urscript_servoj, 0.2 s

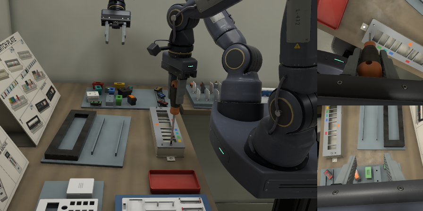R joints 45 36 31 57 3 97 73, 499 -379 265, 1 67 -75, 100 -1 0, 49. L joints -67 27 -30 113 -3 57 64, 319 5 193, 0 1 -100, 39 -92 -1, 33. Torso joints 506. Base. Camera 481 869 529, -12 -91 -38, -99 10 7
servoj([0.7898, 0.6323, 0.5496, 0.9965, 0.0480, 1.6982, 1.2673]) # right
rq_move(142) # right
servoj([-1.1720, 0.4641, -0.5254, 1.9651, -0.0603, 0.9925, 1.1089]) # left
rq_move(179) # left
set_torso([0.506])
set_base([0.000, 0.000, 0.0000])

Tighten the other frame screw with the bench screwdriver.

servoj([-1.1401, 0.4541, -0.4911, 1.9713, -0.0762, 0.9825, 0.9894]) # left
rq_move(255) # left
